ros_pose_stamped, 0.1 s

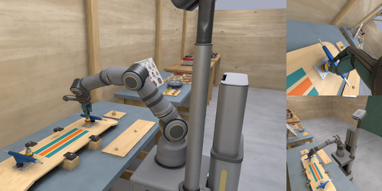R 543 -58 110, 0 0 -100, 25 -97 0, 3, tips 11 28 104, 14 50 105, 6 38 53. Base. Camera -159 841 559, 37 -88 -29, -92 -39 1
pose: {position: {x: 0.5428, y: -0.0581, z: 0.1100}, orientation: {x: 0.992, y: 0.125, z: 0.002, w: 0.002}}
gripper: {position: 0.0031}
thumb: {thumb_x: 0.0110, thumb_y: 0.0282, thumb_z: 0.1043}
index: {index_x: 0.0136, index_y: 0.0500, index_z: 0.1050}
middle: {middle_x: 0.0057, middle_y: 0.0377, middle_z: 0.0529}
base: {forward: 0.0000, left: 0.0000, turn_left: 0.000}

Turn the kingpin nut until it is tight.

pose: {position: {x: 0.5427, y: -0.0584, z: 0.1097}, orientation: {x: 0.992, y: 0.123, z: 0.002, w: 0.002}}
gripper: {position: 0.0039}
thumb: {thumb_x: 0.0110, thumb_y: 0.0270, thumb_z: 0.1044}
index: {index_x: 0.0135, index_y: 0.0512, index_z: 0.1051}
middle: {middle_x: 0.0057, middle_y: 0.0372, middle_z: 0.0536}
base: {forward: 0.0000, left: -0.0001, turn_left: 0.000}
